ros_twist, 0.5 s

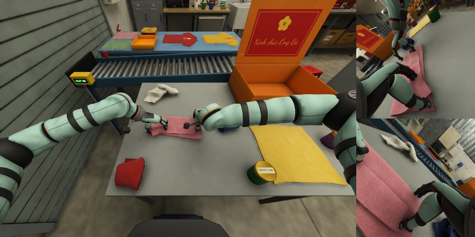R 562 -85 18, 6 5 -100, 100 0 6, 69, tips 12 -2 104, 18 78 105, 3 82 105. L 520 96 18, -5 -7 -100, -31 95 -5, 60, tips 13 -3 104, 18 -77 105, 4 -75 105. Base. Head 0 36. Camera 212 1 474, 64 0 -77, 0 -100 0

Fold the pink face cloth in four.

right_twist: {linear: {x: -0.014, y: 0.000, z: 0.000}, angular: {x: 0.00, y: 0.01, z: 0.00}}
right_gripper: {position: 0.005}
right_thumb: {thumb_x: 0.005, thumb_y: 0.097, thumb_z: -0.011}
right_index: {index_x: -0.001, index_y: -0.054, index_z: -0.007}
right_middle: {middle_x: 0.000, middle_y: -0.038, middle_z: -0.002}
left_twist: {linear: {x: -0.003, y: 0.011, z: 0.000}, angular: {x: 0.01, y: 0.00, z: 0.00}}
left_gripper: {position: 0.000}
left_thumb: {thumb_x: 0.006, thumb_y: -0.092, thumb_z: -0.020}
left_index: {index_x: 0.000, index_y: 0.058, index_z: -0.007}
left_middle: {middle_x: -0.001, middle_y: 0.037, middle_z: -0.003}
cmd_vel: {linear: {x: 0.000, y: 0.000}, angular: {z: 0.000}}
head: {pan: 0.00, tilt: 0.00}
